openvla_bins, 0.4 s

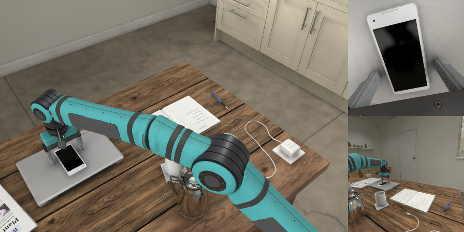R -377 133 1127, 1 73 68, -79 42 -45, 95. Camera 895, -1 -73 -68

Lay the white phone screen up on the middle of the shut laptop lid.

128 123 123 129 129 129 221
